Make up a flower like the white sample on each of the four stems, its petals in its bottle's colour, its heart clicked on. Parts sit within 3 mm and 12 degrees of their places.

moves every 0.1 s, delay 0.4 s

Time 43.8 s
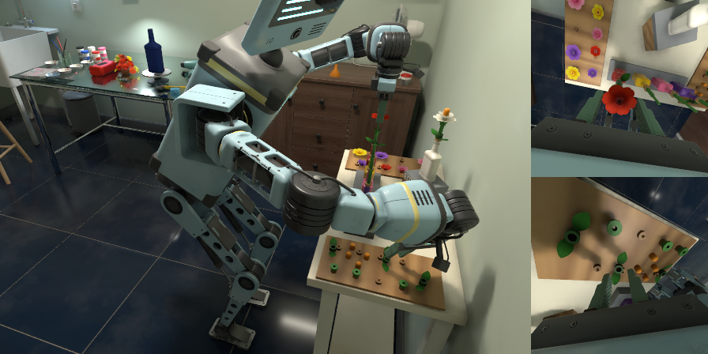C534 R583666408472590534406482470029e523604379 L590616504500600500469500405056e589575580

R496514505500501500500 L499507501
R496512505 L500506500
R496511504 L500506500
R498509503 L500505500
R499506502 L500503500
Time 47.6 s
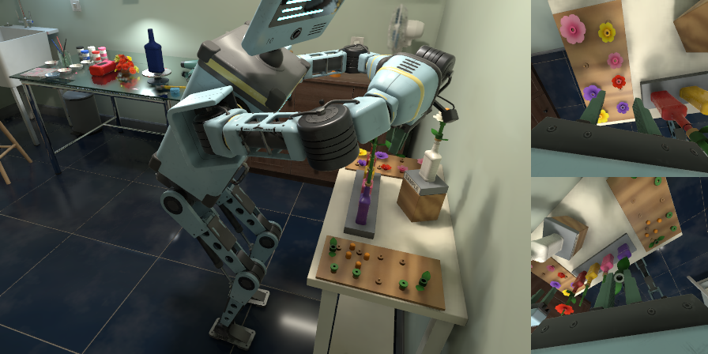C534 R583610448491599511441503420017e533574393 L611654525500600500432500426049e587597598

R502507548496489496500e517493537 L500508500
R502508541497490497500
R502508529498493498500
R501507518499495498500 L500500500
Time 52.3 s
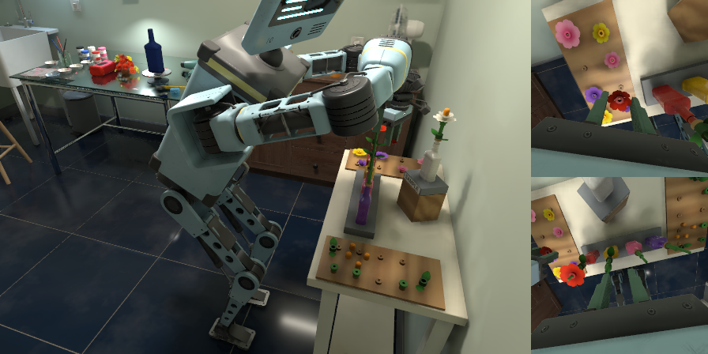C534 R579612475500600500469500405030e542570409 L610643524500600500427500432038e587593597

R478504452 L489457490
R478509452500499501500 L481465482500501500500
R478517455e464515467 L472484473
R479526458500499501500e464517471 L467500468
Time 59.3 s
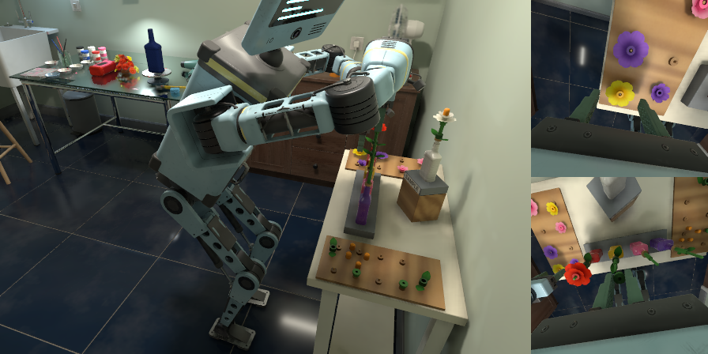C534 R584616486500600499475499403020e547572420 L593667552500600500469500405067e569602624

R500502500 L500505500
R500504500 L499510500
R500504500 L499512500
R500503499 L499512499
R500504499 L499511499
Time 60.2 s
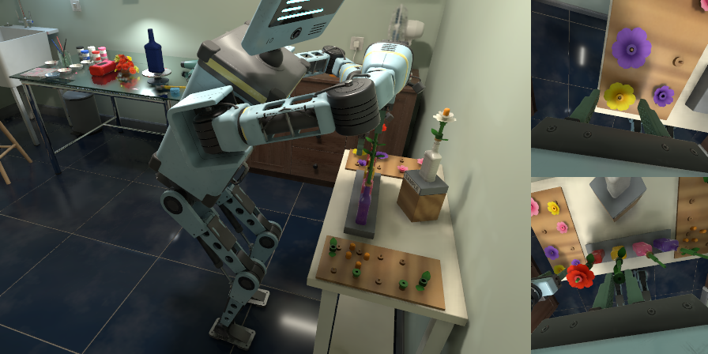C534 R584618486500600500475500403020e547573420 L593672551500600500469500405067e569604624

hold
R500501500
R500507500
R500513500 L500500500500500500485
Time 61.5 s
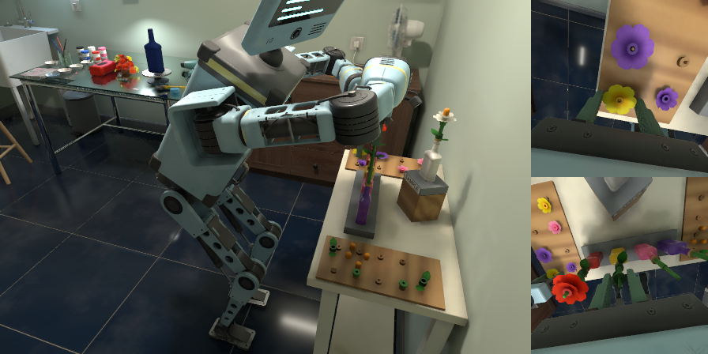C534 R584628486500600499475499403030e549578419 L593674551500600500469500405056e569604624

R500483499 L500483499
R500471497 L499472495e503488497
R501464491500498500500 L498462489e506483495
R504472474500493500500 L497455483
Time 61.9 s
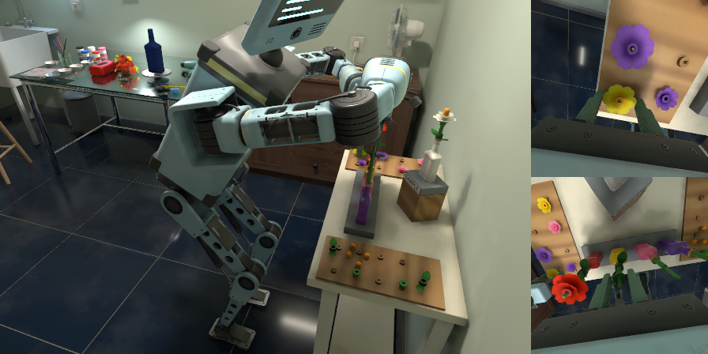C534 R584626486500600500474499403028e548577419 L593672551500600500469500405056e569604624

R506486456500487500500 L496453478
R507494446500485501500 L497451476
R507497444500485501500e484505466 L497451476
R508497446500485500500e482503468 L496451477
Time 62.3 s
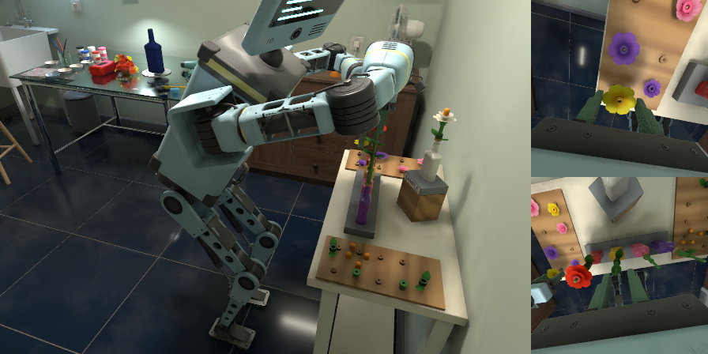C534 R585614481500600499479499402028e546571416 L592657548500600500469500405056e571598622

R508497446500485500500 L496451478
R507499445500485501500e481501474 L496450477
R507502445500485500500e480498476 L496452475
R507511448500484500500e482506477 L495459468
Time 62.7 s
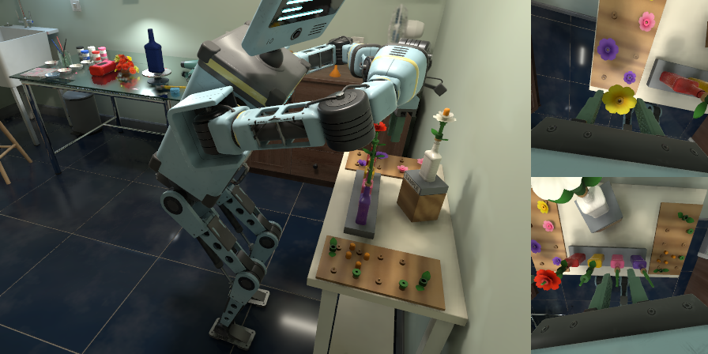C534 R589612457500600500501500400028e539574402 L591636537500600500469500405056e577589613

R507523452500483500500e486514479 L494469460
R506535459500484500500 L493484452
R505542465500485500500 L493497448e511486453
R505546468499484500500 L492504446
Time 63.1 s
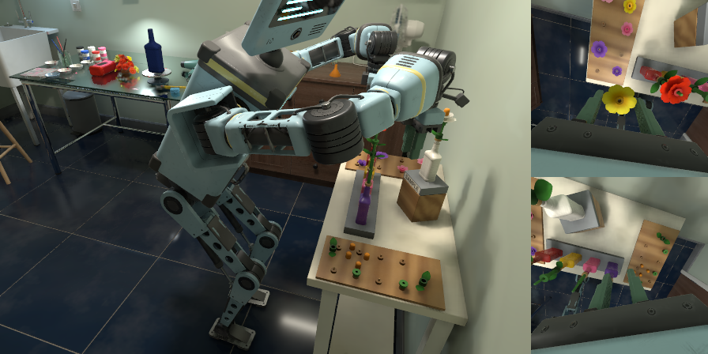C534 R592613434500600500524500403028e531575391 L589616526500600500469500405056e583579601

R505545468499485500500 L492505448
R504545469500485500500 L493508453
R504545469500485500500 L495510460
R504545469500485500500 L496509471
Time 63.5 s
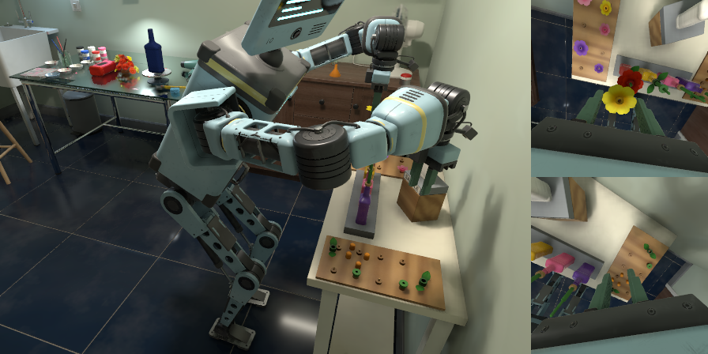C534 R595630418500600500546500411028e527585383 L586613505500600501469501405056e588573580

R504544470500485500500 L497506482
R504541471500487500500 L499503492
R504534476500489500500 L500501498
R503524483500491499500
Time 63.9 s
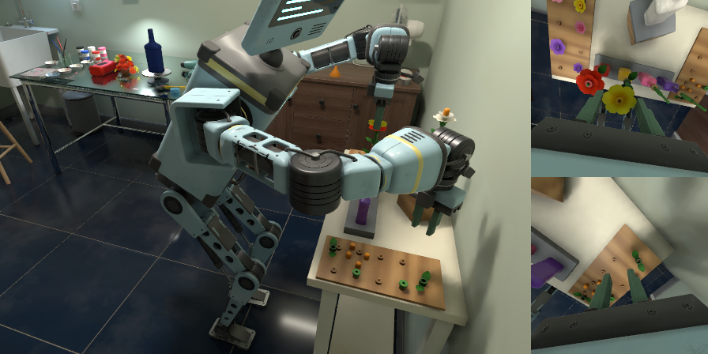C534 R597650405500600500565500424028e524595380 L584616487500600501469501405056e589573563

R502516489500494499500
R500507495
R500503499
hold
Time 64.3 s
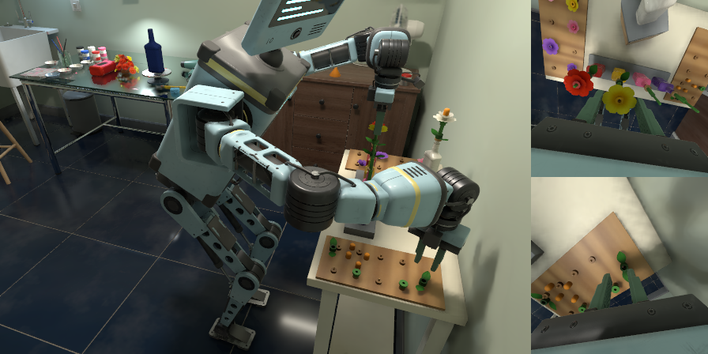C534 R598665394500600500577500436028e523603379 L583617485500600500469500405056e589574561

hold
R501506501 L500502500
R501513501 L500504500
R501515500 L501505500
R500514500 L501504500e500500501
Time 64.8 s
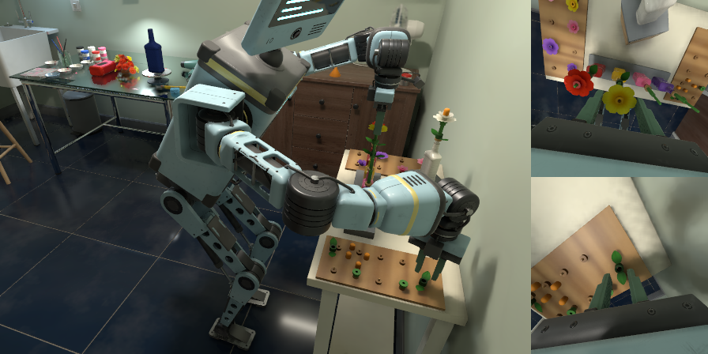C534 R599667393501600500578500438028e523604379 L583617485500600500469500405056e589574561

R500512500 L500504500e500500501
R500510500 L499504500e500500501
R500506500 L500503500
hold
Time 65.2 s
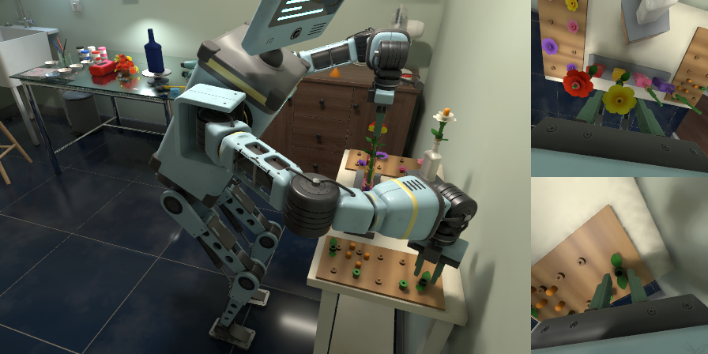C534 R599672393500600500578500437028e524607379 L584618485500600500469500405056e590574561

hold
hold
L500505500
R500500500500500500484 L500510500
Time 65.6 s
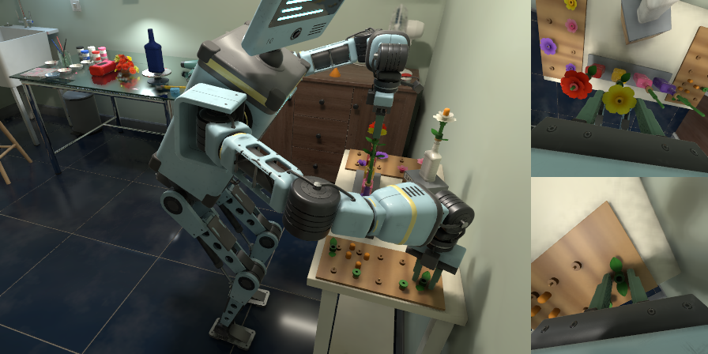C534 R599675393501600500578500437028e524608380 L583620485500600500469500405056e590574562

L500513500
L500511500
L500508500
L500504500500500500510
L500502500500500500509
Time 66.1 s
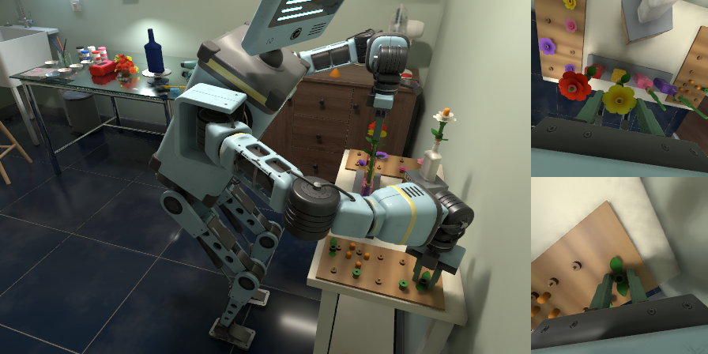C534 R599675393501600500578500437018e524608380 L584623485500600500469500405056e590576562

hold
hold
R500499500 L500499500
R500492500e502493500 L500492500
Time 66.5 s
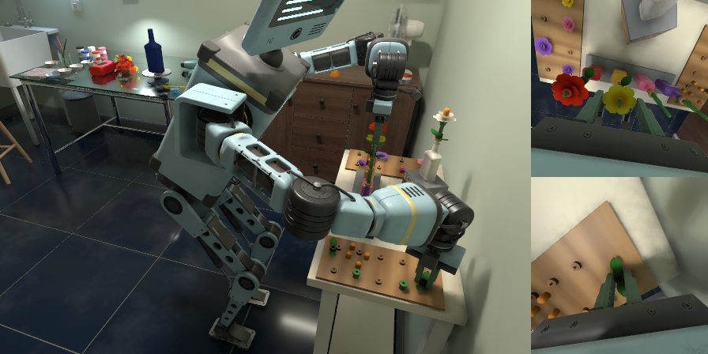C534 R599675393501600500578500437017e524608380 L584625485500600500469500405066e591577562

R500484501500501500500 L501484500500500500484
R499477505500504500500 L504475502
R497473511500508500500 L510470506499500499500
R495470517500513500500 L525476515498500498500
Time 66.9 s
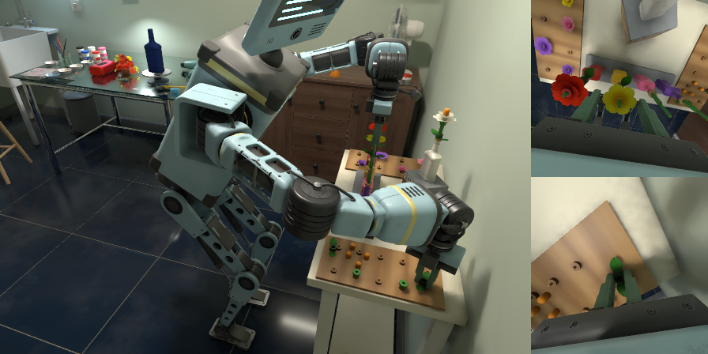C534 R599674393500600500578500437017e524607380 L584624485500600500469500405065e590577562

R494468522500517500500 L538487523498501498500
R494470523500518501500 L544497527498501498500e500503526
R494470523500518501500e503483502 L545503526498501498500
R494470523500519500500 L541514523498501497500
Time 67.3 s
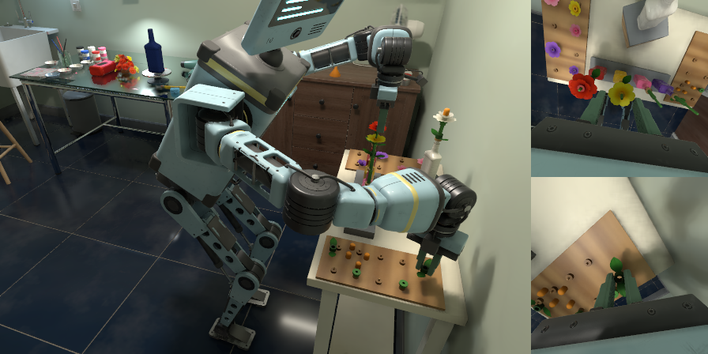C534 R598663397501600500570499429017e523602379 L589614488501600499469499405049e589573565

R494468524500519500500 L536527521498501497500
R494470524500518500500 L531538518498501497500
R495470524500518500500 L528542516498501497500
R494470523500519500500 L526544515498501497500
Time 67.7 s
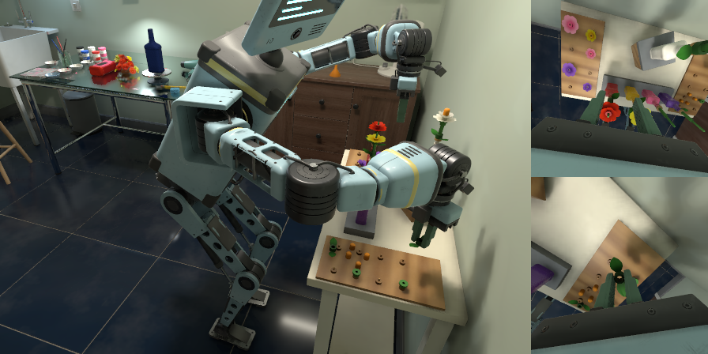C534 R595649407501600500548499412017e523595379 L607615499504600496467497406049e589576576

R493469523500519500500 L526543514498501498500
R494469523500518500500e505480508 L525543514498501498500
R494470524500518500500 L526544515498501497500
R494470524500519500500 L526543515498501497500
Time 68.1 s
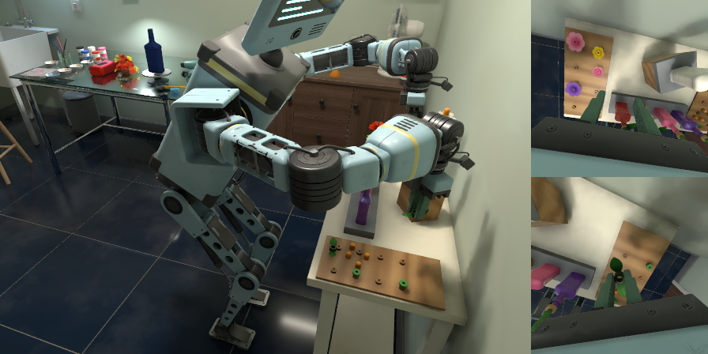C534 R592636418501600499522499402017e525590381 L620633507508599493466496406049e590586583

R493470524500519500500 L525542514498501497500e498518509
R493472524500518500500 L522537513498501497500
R493475526500518500500 L519531511
R493482528500518500500 L513522507499500499500
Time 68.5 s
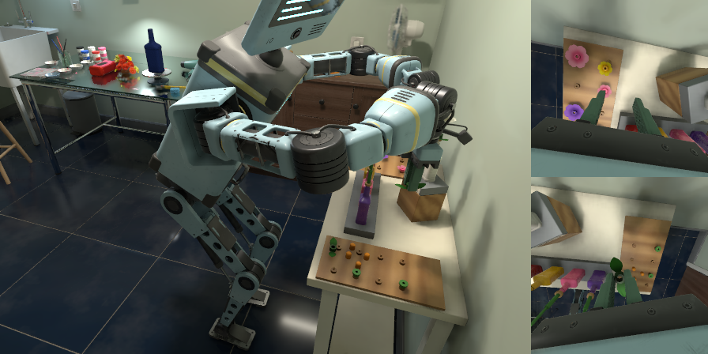C534 R589623428501600499495499400017e527582384 L631651513511599489464494407049e590596588

R492488531500519500500 L509516505499500499500
R491496533500519500500e508490513
R491501536501519500500e509492514 L501502501
R491505536501518500500e510494515
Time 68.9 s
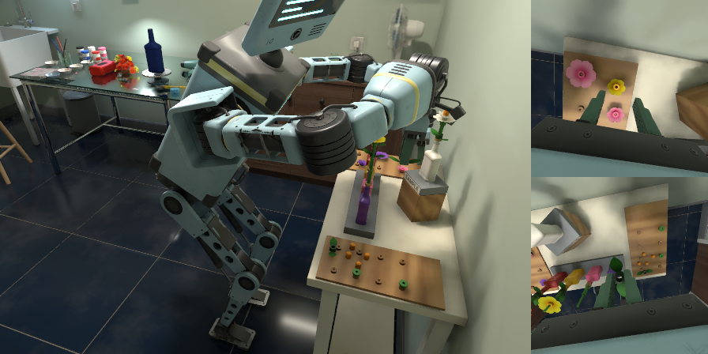C534 R586612439500600499468499405017e530575390 L638665517513598487463493407049e590602589

R491508535500518500500e510496515
R492509532500516499500e509496514
R493509527500514499500e508497513
R494506519500510500500e506498510
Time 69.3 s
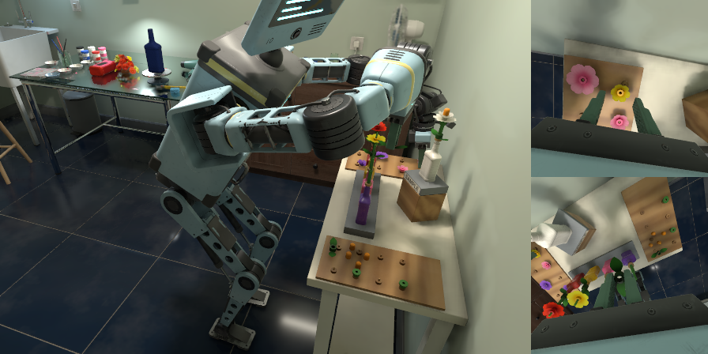C534 R582612454499600500443499418017e534572396 L640667518513598487463493407049e590603589

R497505512500506500500e503499505
R499503506501503500500
hold
hold
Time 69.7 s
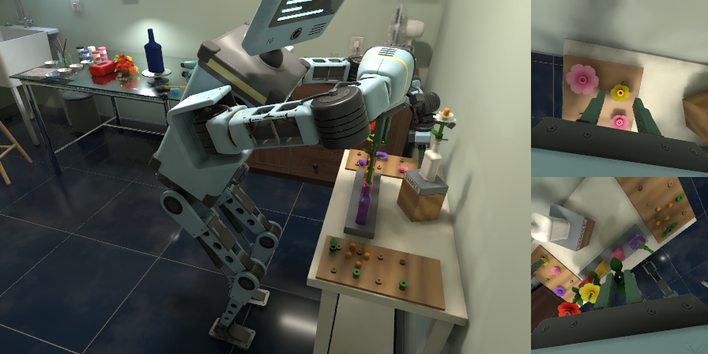C534 R579616465500600499428499431017e538570402 L640667518513598487463493407049e590603589

hold
R500502499 L500506498
R500505499 L500511497
R500508500 L500514497
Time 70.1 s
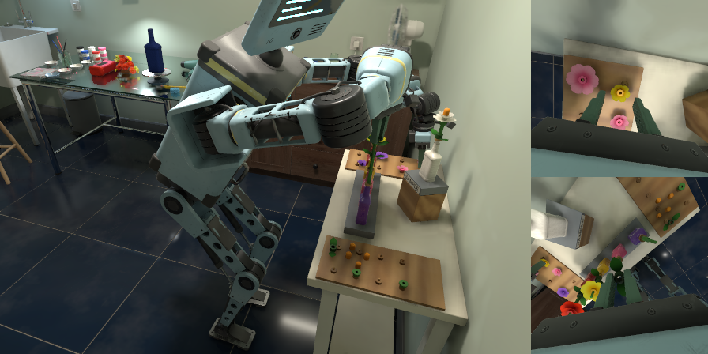C534 R578616467500600500426500433017e538570402 L640667518513598487463493407049e590603589

R500509500 L501512498
R500513500 L502511499
R500517500 L502510499
R500517500
R500515500
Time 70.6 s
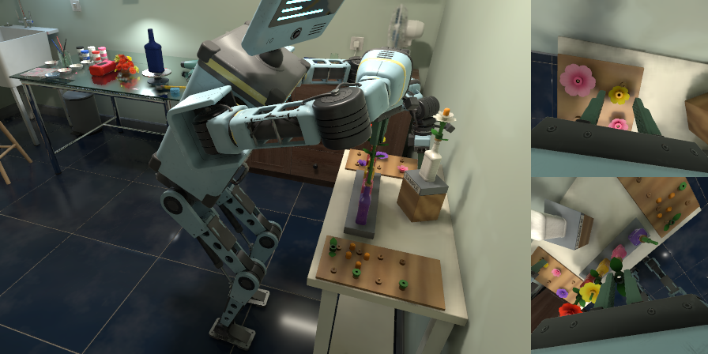C534 R578619467500600500426500433017e538572402 L640671517513598487463492407049e590606588

R500512499
R500509500
R500505500
hold
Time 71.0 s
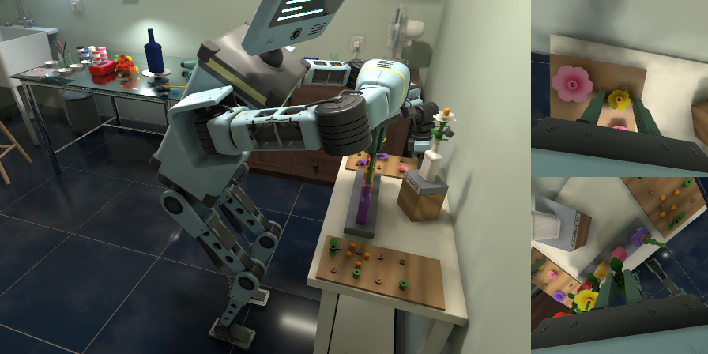C534 R578625467500600500426500433017e539576401 L640674517513598487463492407049e590607587

hold
hold
R500505500
R500510500 L500500500500500500485
